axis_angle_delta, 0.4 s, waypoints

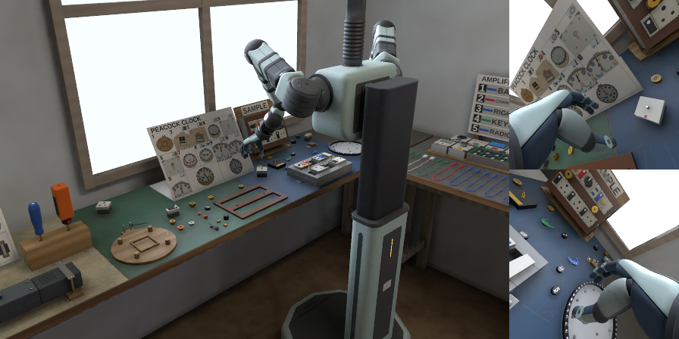R 380 -359 118, 1 0 -100, 100 0 1, 54, tips 13 6 104, 20 72 105, 6 73 105, -8 34 55. L 443 109 114, 2 -2 -100, -92 -40 -1, 53, tips 13 -6 105, 20 -72 105, 5 -72 105, -8 -34 55. Base. Camera -879 1186 800, 71 -58 -40, -64 -77 -2

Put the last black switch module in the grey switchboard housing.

right position: 0.0 0.0 0.0; gripper: 5.4; thumb: 0.0 0.0 0.0; index: 0.0 0.1 0.0; middle: 0.0 0.0 0.0; ring: 0.0 0.0 0.0
left position: 0.0 0.0 0.0; gripper: 5.3; thumb: 0.0 0.0 0.0; index: 0.0 0.0 0.0; middle: 0.0 0.0 0.0; ring: 0.0 0.0 -0.1
base: 4.4 3.0 11.0
